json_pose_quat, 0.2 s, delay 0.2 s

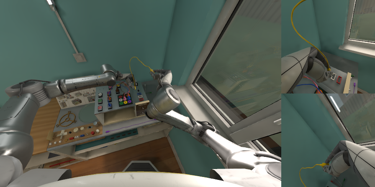R 572 -75 1317, 80 52 -29, 56 -83 6, 1, tips 16 36 134, 18 59 135, 7 49 68, -11 47 60. L 650 48 1124, -23 -44 -87, -88 48 -1, 0, tips 17 -40 134, 17 -61 135, 7 -49 68, -11 -47 60. Base. Head 0 49. Camera 135 1 1635, 66 0 -75, 0 -100 0
{"right": {"position": [0.572, -0.075, 1.317], "rotation": [0.153, -0.764, -0.253, -0.574], "gripper": 0.001, "thumb": [0.016, 0.036, 0.134], "index": [0.018, 0.059, 0.135], "middle": [0.007, 0.049, 0.068], "ring": [-0.011, 0.047, 0.060]}, "left": {"position": [0.650, 0.048, 1.124], "rotation": [0.221, 0.492, -0.831, 0.135], "gripper": 0.000, "thumb": [0.017, -0.040, 0.134], "index": [0.017, -0.061, 0.135], "middle": [0.007, -0.049, 0.068], "ring": [-0.011, -0.047, 0.060]}, "base": [0.000, 0.000, 0.000], "head": [0.001, 0.850]}

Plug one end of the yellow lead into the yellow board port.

{"right": {"position": [0.527, -0.060, 1.234], "rotation": [0.153, -0.773, -0.213, -0.578], "gripper": 0.000, "thumb": [0.019, 0.053, 0.128], "index": [0.021, 0.042, 0.128]}, "left": {"position": [0.617, 0.094, 1.119], "rotation": [0.222, 0.484, -0.836, 0.130], "thumb": [0.020, -0.067, 0.121], "index": [0.022, -0.034, 0.121]}, "head": [-0.001, 0.850]}
